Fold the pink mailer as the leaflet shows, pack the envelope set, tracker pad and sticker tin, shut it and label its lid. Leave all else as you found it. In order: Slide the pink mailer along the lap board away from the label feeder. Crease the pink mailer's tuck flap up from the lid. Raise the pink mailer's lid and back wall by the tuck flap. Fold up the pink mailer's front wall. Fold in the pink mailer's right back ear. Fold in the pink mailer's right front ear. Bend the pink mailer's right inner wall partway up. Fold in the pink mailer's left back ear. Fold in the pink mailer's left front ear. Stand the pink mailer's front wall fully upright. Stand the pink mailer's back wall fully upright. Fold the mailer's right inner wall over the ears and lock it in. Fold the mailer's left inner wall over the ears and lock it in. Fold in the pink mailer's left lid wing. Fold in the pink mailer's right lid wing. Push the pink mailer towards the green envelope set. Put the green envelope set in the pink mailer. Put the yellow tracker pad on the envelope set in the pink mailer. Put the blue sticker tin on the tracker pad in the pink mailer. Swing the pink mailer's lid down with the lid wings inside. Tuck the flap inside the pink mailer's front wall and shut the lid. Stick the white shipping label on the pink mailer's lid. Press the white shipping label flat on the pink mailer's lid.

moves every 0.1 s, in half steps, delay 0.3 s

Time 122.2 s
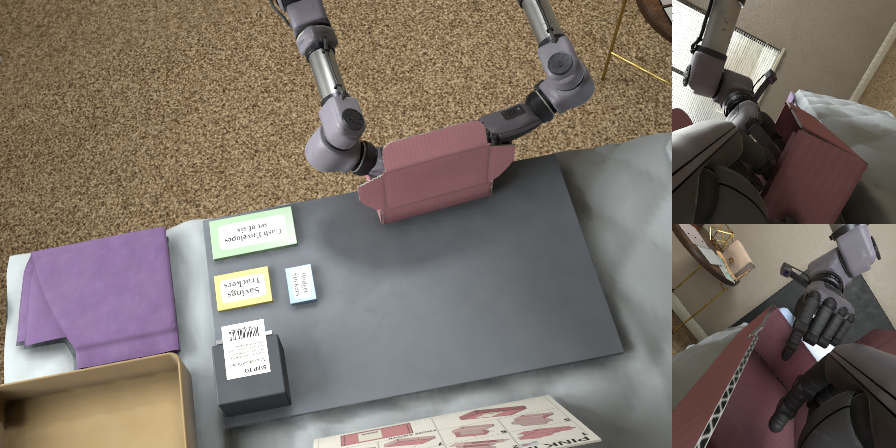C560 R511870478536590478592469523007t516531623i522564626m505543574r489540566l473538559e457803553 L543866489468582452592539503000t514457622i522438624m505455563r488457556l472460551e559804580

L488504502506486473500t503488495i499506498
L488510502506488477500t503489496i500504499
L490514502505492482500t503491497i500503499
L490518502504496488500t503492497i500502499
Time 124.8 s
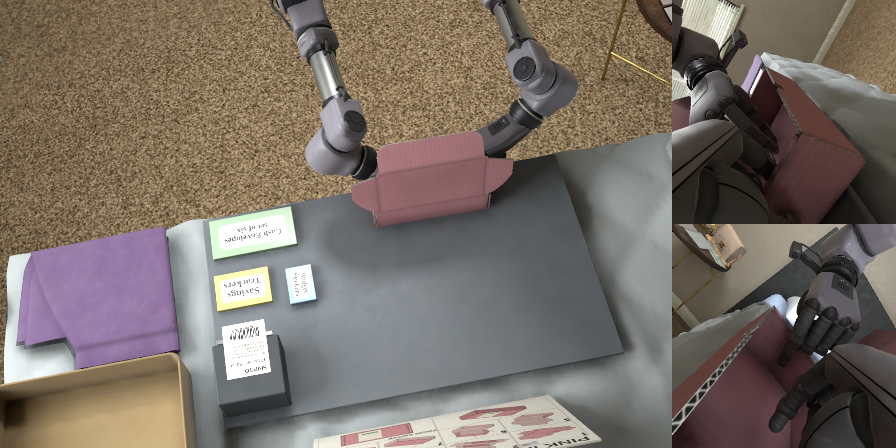C560 R511869473533591475594470517017t512522624i522564626m505543574r489540566l473538559e458803551 L543867481493589456599513511000t515457623i522436624m505454562r488457555l472460551e547803575

Rt508492502 L503510507t500494498i500504499
R504528515t509493502 L499494508t500498500i500501500
Rt510493502 L495474507t500501500i500499500
Rt510494502 L493446509500502500500
Rt511495502l500500499 L492428513t500499499i500499500m500499500
Rt511496502 L496434514t500499499i500498500
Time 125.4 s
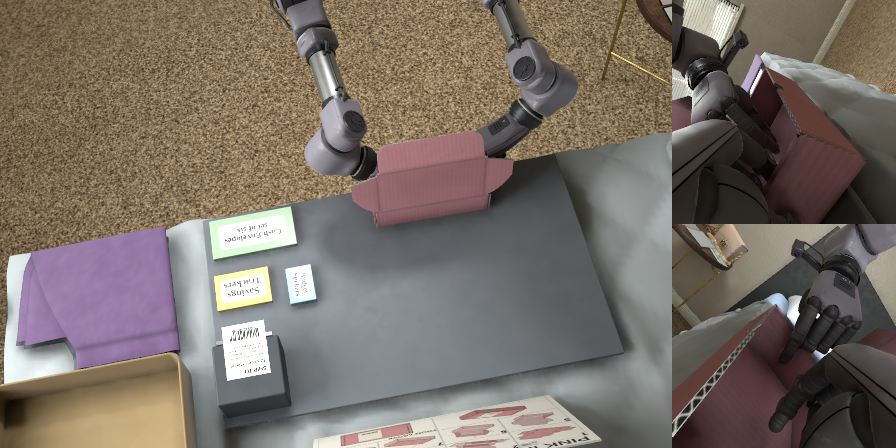C560 R510869473533591475594471518013t512525624i522564626m505543574r489540566l473538560e458803551 L543866482493590456599513511000t515458624i522436625m505455563r488457555l472460551e546804576

Rt512496501 L501450510501502504500t500501499i500497500r500500501
Rt512496501 L521470505506508515500t500507500i500496500m500501505r500502505l500501504
Rt512496501 L544482503513514524500t500511501i500497501m500502507r500501505
Rt513497501 L561490499518516529500i500499501m500500506r500501505l500501505
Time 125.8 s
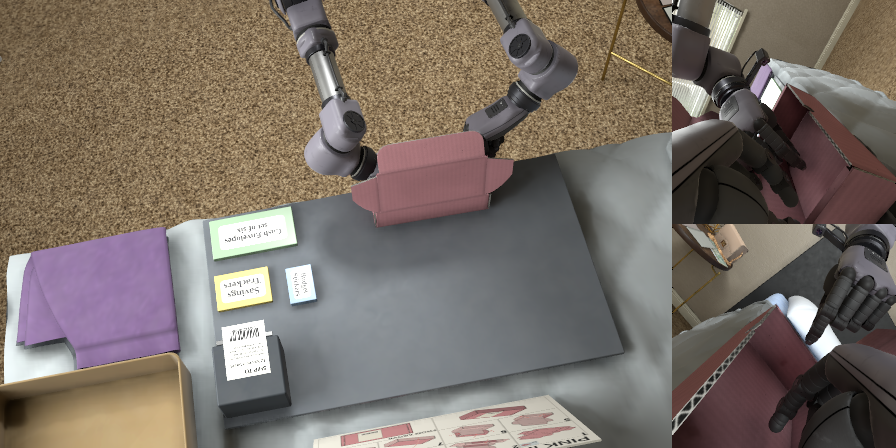C560 R510869473533591475594471518012t512526625i522564626m505543574r489540566l473538560e458803551 L541854483493590456599513510000t515459624i522435625m505454563r488457555l472460551e543804578

R508526517 L563494499522512532500m500500505r500501505l500501504
Rt513498501 L559496497526502528500t500503500i500502500m500501505r500501504l500501504
Rt513499501 L557498494529494523500i500502500r500501504
L551500485532486517500i500503500r500501502
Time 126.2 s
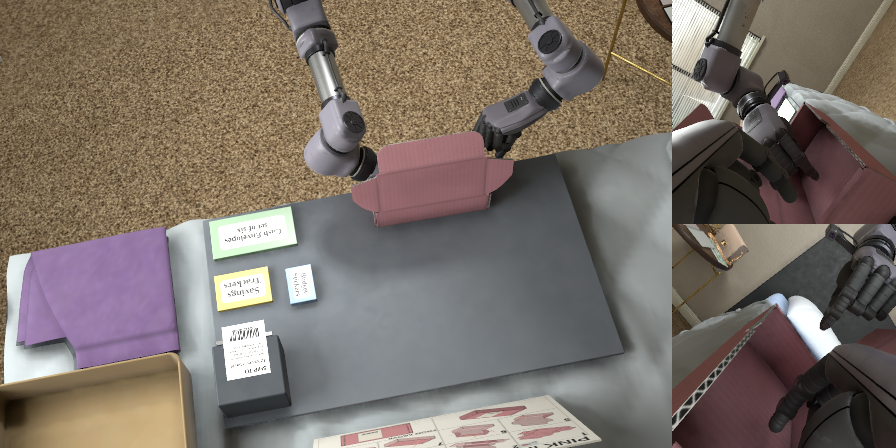C560 R510869473533591475594471518012t513527624i522564626m505543574r489540566l473538559e458803551 L547849483477590464596526504010t515468624i522431625m505456569r488458561l473461555e557803574

Rt513500501l500499500 L546502476530482515500
L534500463520484513500i500503500
Rt513501501 L523496453511488510500
L512494445503492507500i500501500
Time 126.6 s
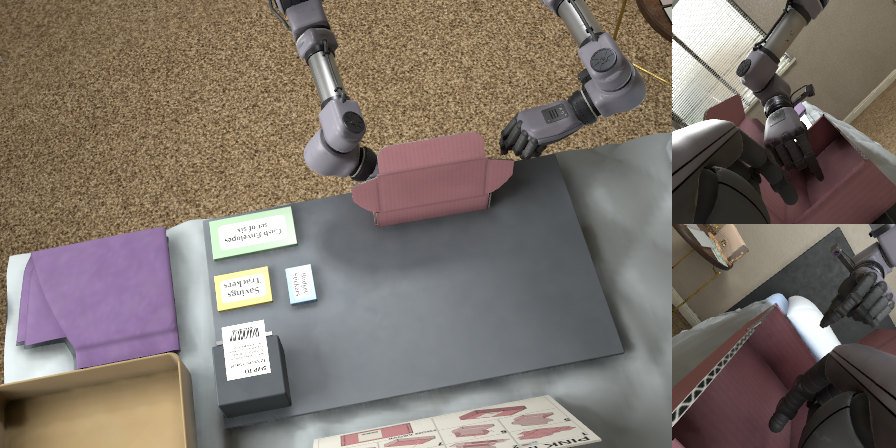C560 R510869472533591474594471518011t514527624i522564626m505543574r489540566l473538559e458803551 L558848481462590481590541514011t515471625i522433625m505457574r489460566l473462559e572798564

Rt513501501 L502494448499494504500
Rl500501500 L483498467
Rt513501500 L465502491
L462506509500498502500
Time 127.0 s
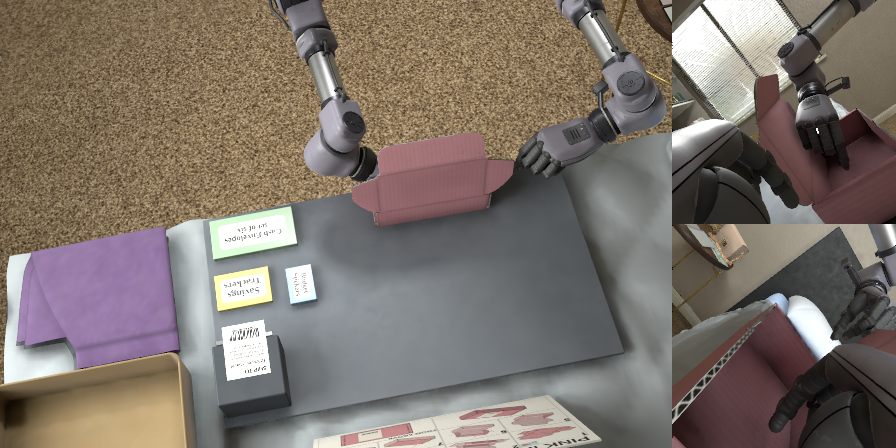C560 R510869472533591474594471518011t514528625i522564626m505543574r489540566l473537559e458803551 L562847471456589486585546526010t515471624i522436625m505457574r489460566l473462559e576790551

Rt512501500 L473506520497494506500
Rt512501500 L484508542494488513500
L487514561493482521500
L487514559490478527500
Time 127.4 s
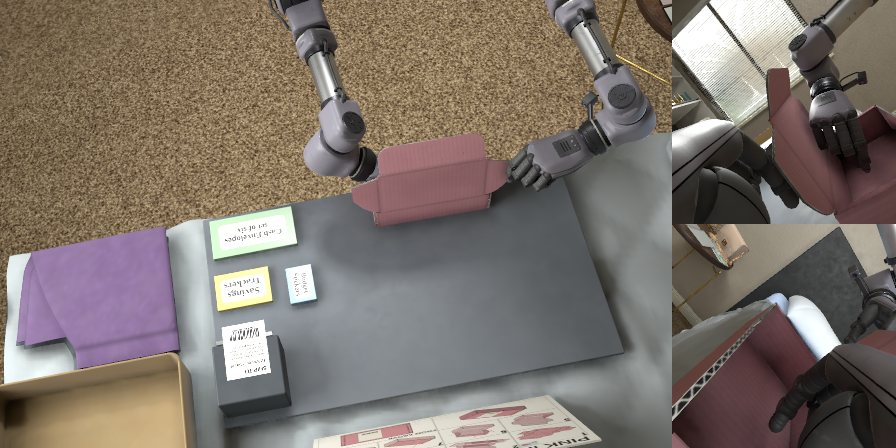C560 R510869472533591474594471518010t515529624i522564626m505543574r489540566l473538559e458803551 L556847466454588485583548528010t515471624i522436625m505457574r489460566l473462559e573789547

Rt512499501 L483512544488474528500
Rt509495502 L477510529484474528500i500498501
Rt507492503 L472508522484474528500i500496501
Rt505489503 L471508518482474528500
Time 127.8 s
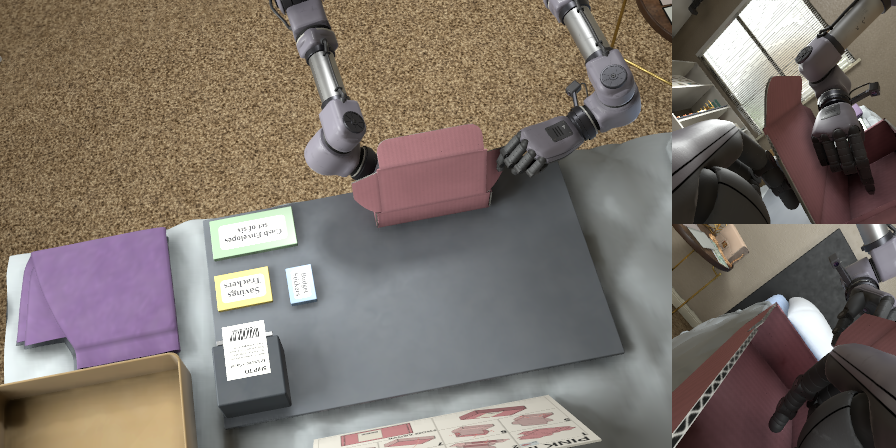C560 R511870473534591475594470518004t518534623i522564626m505543574r489540566l473538559e458803551 L553848474446580475573560534009t515471624i522438625m505457574r489460566l473462559e572797563

Rt503487503 L468508511482474526500i500494502
Rt502485504 L467508507483472522500i500493502
Rt501484504 L465508503483470520500
Rt500482504 L462506496481470519500i500494501
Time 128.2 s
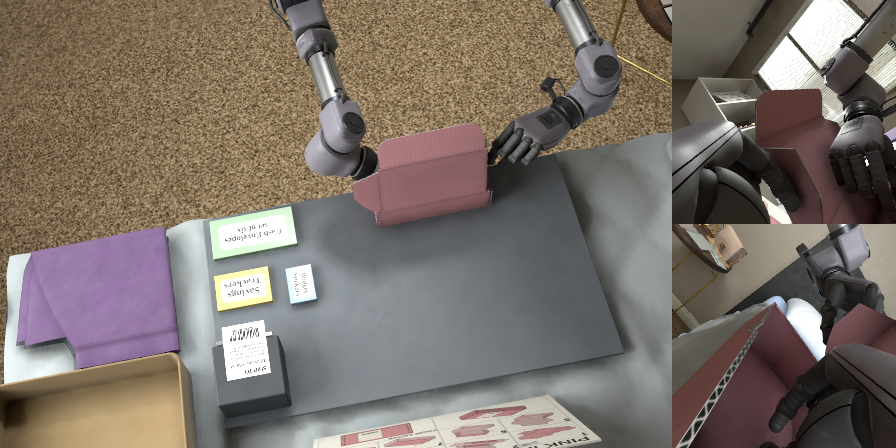C560 R511870474535591475593469518001t521538623i522564626m505543574r489540566l473538559e458803551 L547849477439565455552576538008t515471624i522440625m505457574r489460566l473462559e571802575

Rt499481504 L464506486482472515500
Rt499479504 L467504475486480510500
Rt498478504 L475502466491488507500i500496501
Rt498476504 L488500474
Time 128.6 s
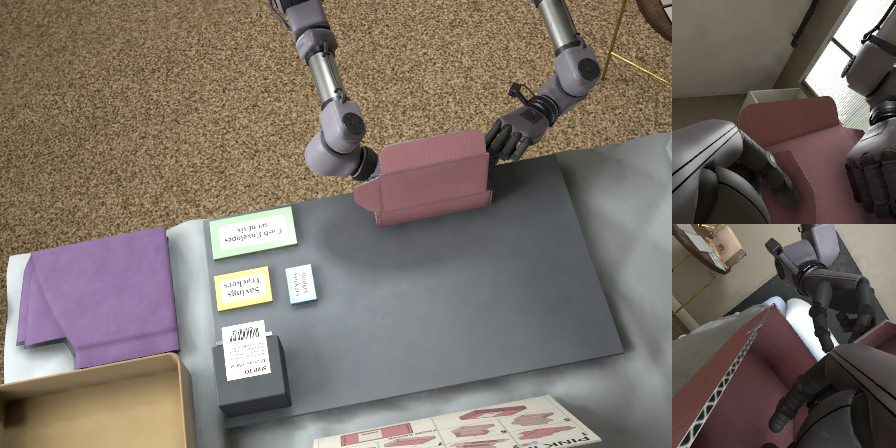C560 R511870474535591476593469518001t520537623i522564626m505543574r489540566l473538559e458803551 L541849477441549435533587536010t515471624i522437626m505457574r489460566l473462559e566804581

Rt498475504 L497500493i500497500
R499522506500500500500t497473503 L507500519507506495500i500498500
Rt497472503 L515500537514514490500
Rt497471503 L516498545516520486500i500501500
